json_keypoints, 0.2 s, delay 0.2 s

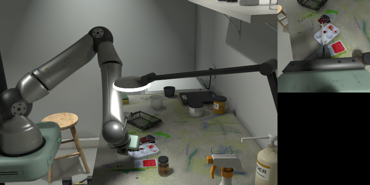R 432 70 72, 22 70 -68, 96 -29 0, 4. Base. Camera 473 -1032 698, 0 94 -34, 100 -1 -4
{"arm": {"points": [405.8, -13.5, 153.4, 420.3, 74.0, 71.7, 443.3, 66.9, 71.8]}, "base": [0.0, 0.0, 0.000]}

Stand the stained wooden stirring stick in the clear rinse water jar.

{"arm": {"points": [405.6, -13.9, 177.1, 421.9, 73.3, 95.6, 441.0, 67.4, 95.6]}}
